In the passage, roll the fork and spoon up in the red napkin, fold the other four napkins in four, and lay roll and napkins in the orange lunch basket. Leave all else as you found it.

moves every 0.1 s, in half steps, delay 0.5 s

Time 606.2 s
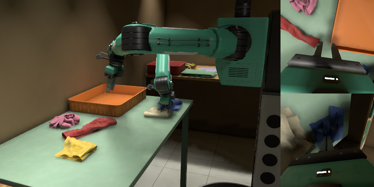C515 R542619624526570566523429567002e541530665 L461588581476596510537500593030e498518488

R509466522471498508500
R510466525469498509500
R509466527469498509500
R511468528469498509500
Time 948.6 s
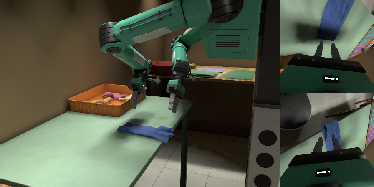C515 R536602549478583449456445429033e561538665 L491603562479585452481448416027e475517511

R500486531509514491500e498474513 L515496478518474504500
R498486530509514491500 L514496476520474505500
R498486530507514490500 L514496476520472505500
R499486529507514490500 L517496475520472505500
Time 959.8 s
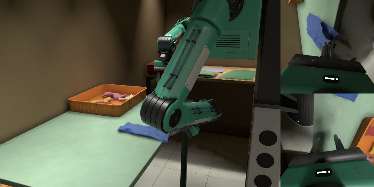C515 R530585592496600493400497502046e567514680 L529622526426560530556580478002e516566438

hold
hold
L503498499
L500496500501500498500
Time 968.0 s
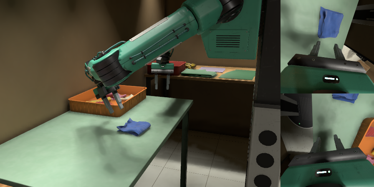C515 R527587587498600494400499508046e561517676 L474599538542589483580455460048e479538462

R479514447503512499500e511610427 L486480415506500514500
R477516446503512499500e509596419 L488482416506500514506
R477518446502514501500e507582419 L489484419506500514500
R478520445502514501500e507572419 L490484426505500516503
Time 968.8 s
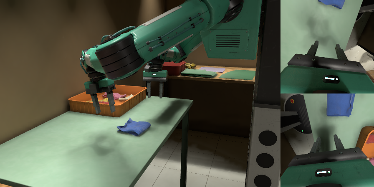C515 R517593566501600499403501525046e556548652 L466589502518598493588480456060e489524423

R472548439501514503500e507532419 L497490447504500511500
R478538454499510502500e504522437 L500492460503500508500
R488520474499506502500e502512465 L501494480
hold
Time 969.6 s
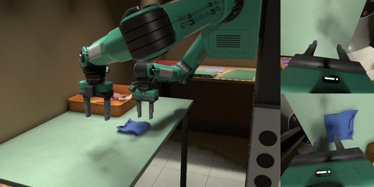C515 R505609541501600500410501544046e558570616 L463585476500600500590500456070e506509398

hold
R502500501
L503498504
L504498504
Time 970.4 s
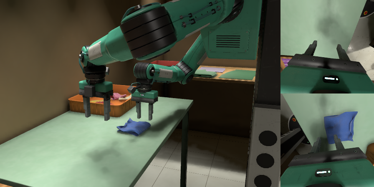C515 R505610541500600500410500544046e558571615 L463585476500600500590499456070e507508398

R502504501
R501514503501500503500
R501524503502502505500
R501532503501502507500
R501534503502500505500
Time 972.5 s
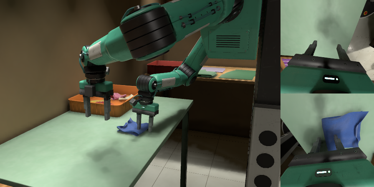C515 R504624541495600502411495545046e562573615 L463585476500600500590499456070e506508398

R502502501
R502504501
hold
R502502501
R502502501
R502504501
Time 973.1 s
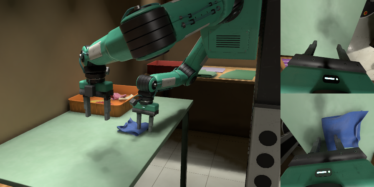C515 R504624541495600502411495545046e562573615 L463585476500600500590499456070e506508398

R499504502500500500493
R496502504
R493502505499500502486
R492502507
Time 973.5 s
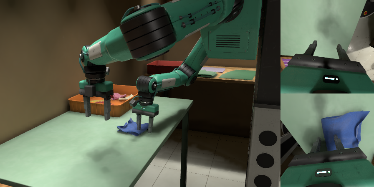C515 R504625541495600502411495545045e562573615 L463585476500600500590499456070e506508398

R495502506500500500490
R494502508500500500490
R495502506500500500490
R492502507500500500490
R492502507500500500496
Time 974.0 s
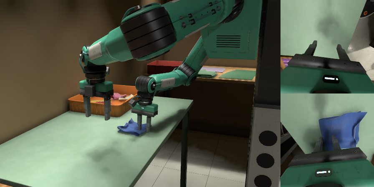C515 R503625542495600502411495545030e562573615 L463585476500600500590499456070e506508398

R492502507
R495502506
R497502505
hold
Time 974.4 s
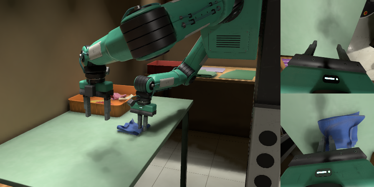C515 R502625543495600501411495545012e561573615 L463585476500600500590499456070e506508398

hold
hold
R501502503
hold
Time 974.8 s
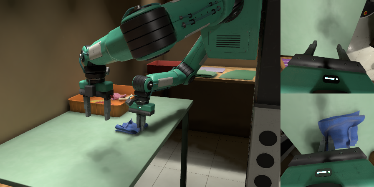C515 R500624544495600501411495545007e560572615 L463585476500600500590499456070e506508398

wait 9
R502498501
hold
hold
hold
R502498501
hold
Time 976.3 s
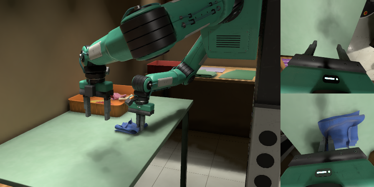C515 R499624544495600501411495545007e560572615 L463585476500600500590499456070e506508398

R502498501500500500495
hold
hold
R502500501500500500505
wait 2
R502500501499500502497
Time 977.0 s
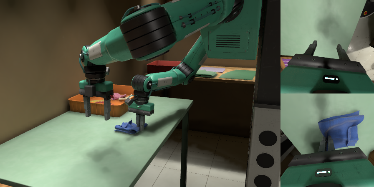C515 R499624544495600502411495545005e560572615 L463585476500600500590499456070e506508398

hold
R504498502500500500505
hold
hold
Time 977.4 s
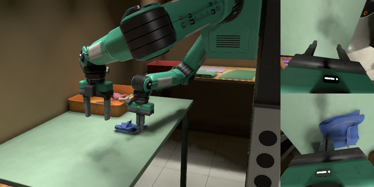C515 R499624544495600502411495545005e560572615 L463585476500600500590499456070e506508398

R502498501500500500497
hold
hold
hold
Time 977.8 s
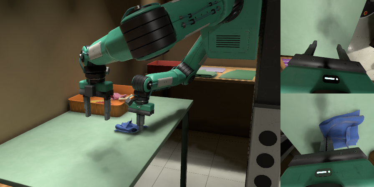C515 R499624544495600502411495545002e560572615 L463585476500600500590499456070e506508398

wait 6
R516496495500498500500
R530492488500496500500
R537492485500494500500
R536496486
R537498485500496500500
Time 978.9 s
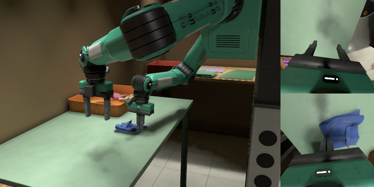C515 R499624544495600502411495545002e560572615 L463585476500600500590499456070e506508398

R538500485500496500500
R537498485501496498500
R537498485499496497500
R537498485498496499500
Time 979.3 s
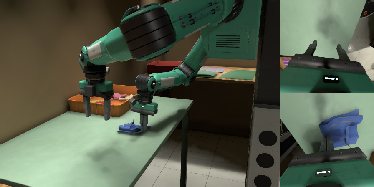C515 R503623542495600502410495543002e562573615 L463585476500600500590499456070e506508398

R538500487
R538500485501498498500e522514486
R541500485499498497500e529516483
R542500483499498497500e530516484
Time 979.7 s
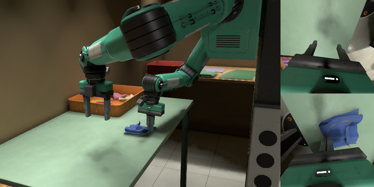C515 R512623538496600502409495540002e565575614 L463585476500600500590499456070e506508398

R543500485499498497500e529516486
R543500485499498497500e528514485
R540500486499498497500e527512486
R533500487e522510486
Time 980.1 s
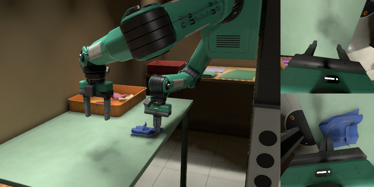C515 R519623535496600501408496538002e569577613 L463585476500600500590499456070e506508398

R525500490e516508490
R516500495
hold
hold
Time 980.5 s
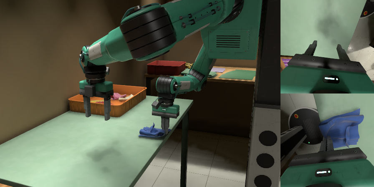C515 R528623531498600500407498537002e576580610 L463585476501600500590499456070e506508398

hold
hold
R504498500498500499510
R507498499498500499508
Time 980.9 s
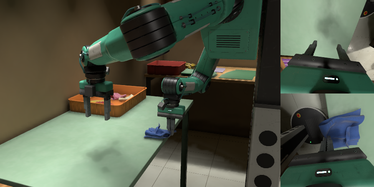C515 R533624529499600500407499536002e579582608 L463585476500600500590499456070e506509398

R507498499
R507496499500500500506
R507492499
R504486500500498500506
R504472502
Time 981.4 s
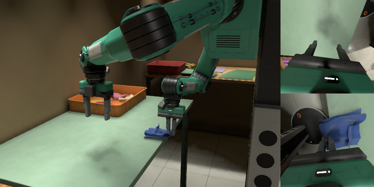C515 R534624528500600500407500536012e580582608 L463585476500600500590499456070e506509398

R500462504500496500511
R491466509500496500500
R480478514500496500513
R468488520500496500500
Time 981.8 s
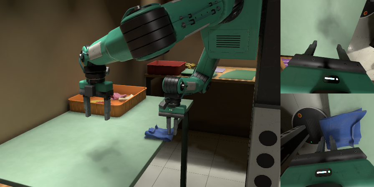C515 R535622528500600499407500536022e580582608 L463585476500600500590499456070e506509398

R462492523500496500512
R459494524500496500500
R462498523500496500510
R465500521
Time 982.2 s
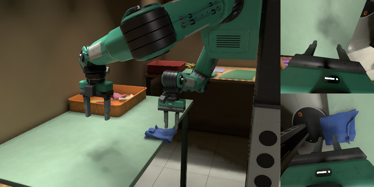C515 R533616529500600500406500534044e578582608 L463585476500600500590499456070e506509398

R471502517500498500500
R483502512
hold
hold
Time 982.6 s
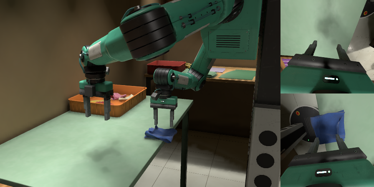C515 R525615534500600500405501531067e573579610 L463585476500600500590499456070e506509398

hold
hold
R504508502
R504518502
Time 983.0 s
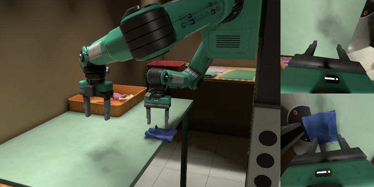C515 R519615537501600500404501530068e570578612 L463585476500600500590499456070e506508398

R503526499499502502500
R503528499
R503524499502502501500
R504518502502502501500
R502510501
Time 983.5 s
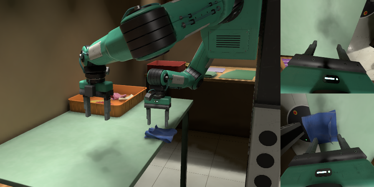C515 R519617537501600500404501530068e570578612 L463585476500600500590499456070e506508398

hold
hold
hold
hold
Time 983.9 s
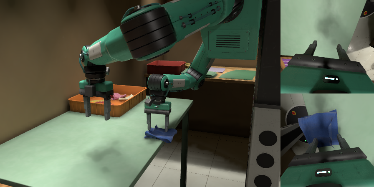C515 R519622537500600500405500531068e572579612 L463585476500600500590499456070e506508398

R503500499
hold
R504502502
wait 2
R502500501500500500496
R499502502
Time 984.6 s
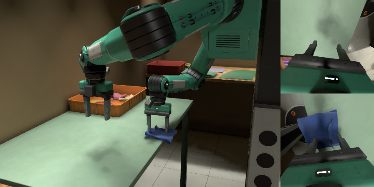C515 R519623537500600500405500531068e573579612 L463585476500600500590499456070e506508398

R496502503500500500496
R495500502
R496500503500500500496
R498500504
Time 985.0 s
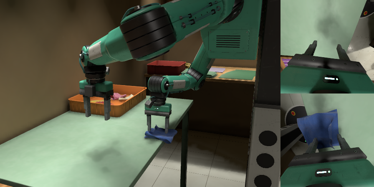C515 R520624537500600500405500531068e573579612 L463585476500600500590499456070e506508398

R499500502500500500497
hold
hold
hold
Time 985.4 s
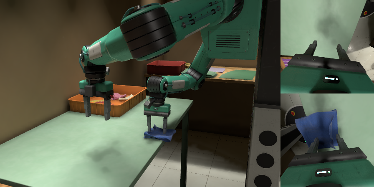C515 R518624537500600500405500531057e572579612 L463585476500600500590499456070e506508398

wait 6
R504488502
R504474502
R502464501
R502462501
R502464501
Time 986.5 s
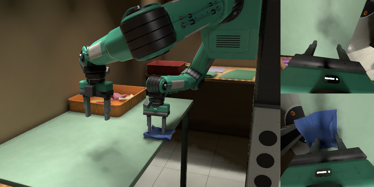C515 R518624537500600500405500531054e572579612 L463585476500600500590499456070e506508398

R501472503
R502482501
hold
hold
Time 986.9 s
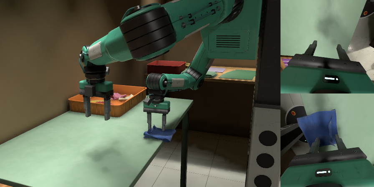C515 R518620537500600500405500531053e571578612 L463585476500600500590499456070e506508398

R502500501
hold
hold
R508474520499494502500 L509498504
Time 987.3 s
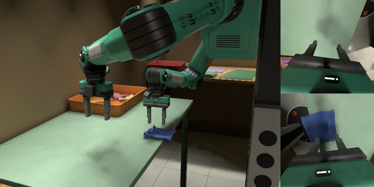C515 R518614537500600500405500531053e570578612 L463585476500600500590499456070e506508398

R514448540499488502500 L515498505500498500500
R517434555500484500500 L521500508
R521434562500482500500 L524500510499498502496
R520444563500482500500e483466574 L526502511501498503500
R522456564500482500500e483460583 L525502512
R522466569500482500500e502466577 L530504517501498503500
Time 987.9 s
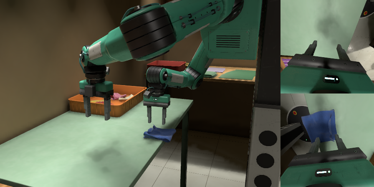C515 R518612539500600500405500530053e570577613 L464585477500600500590499456070e506509398

R525472572501484498500e519474570 L533504523502498505496
R527474576500484500500e520466577 L538506528504498506500
R526478578500484500500e516448590 L539508530503498508500
R526480582500484500500e522444591 L541508534504498511500
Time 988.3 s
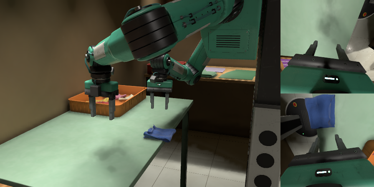C515 R522599551499600500402499518053e569573626 L468586478499600500590500457066e507509397

R526482582500484500500e538450581 L542510536504500511496
R529484581500484500500 L546512538505500512500
R528484583501484498500 L548512539505498513500
R530486584501484498500 L550512538506498514500
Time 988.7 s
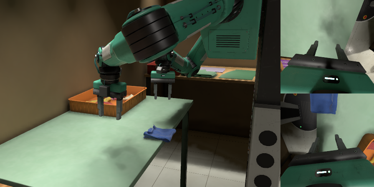C515 R526593564499600500400499507053e571566643 L473587482497600501591503458062e507510398

R530488584500484500500 L549514540506500514500
R531490582500484500500 L550514538506500514500
R531490582500482500500 L553514537505498516496
R533492583500480500500 L557518535505498516500
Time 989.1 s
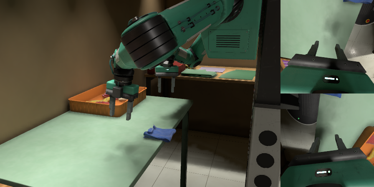C515 R532589581499600500400499494053e580555661 L482589489490599504591511459058e507514399

R534492588502480501500 L561518535507498517500
R538494595502480501500e587410545 L569518536508498520500
R541494598500478500500 L574520536509498522500
R538494599500476500500 L575522537510498525500
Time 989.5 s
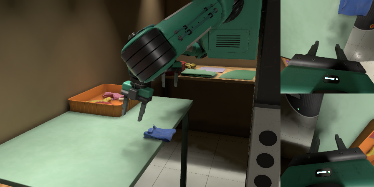C515 R539586602500600499402500481053e594543675 L494593498478597509589524461058e507522403

R537494596500476500500 L578526536510498525497
R534494586502480501500 L574528534512498526500e544578542
R529494572502482501500 L571530533511498528500e547570541
R521496553500486500500 L564532529511500528500e550562538
